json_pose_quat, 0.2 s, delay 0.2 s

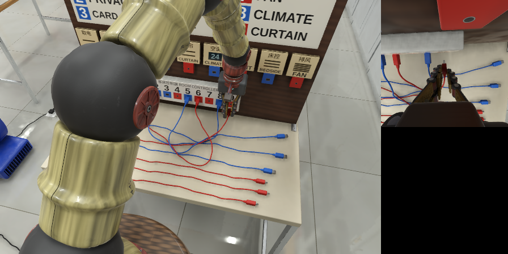R 693 -191 102, 11 -1 -99, -7 -100 0, 12. Camera -42 -175 820, 66 12 -74, 17 -99 -1
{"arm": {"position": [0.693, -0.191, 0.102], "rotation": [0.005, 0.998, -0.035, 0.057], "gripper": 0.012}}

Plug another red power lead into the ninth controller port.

{"arm": {"position": [0.698, -0.191, 0.101], "rotation": [0.005, 0.998, -0.037, 0.059], "gripper": 0.000}}
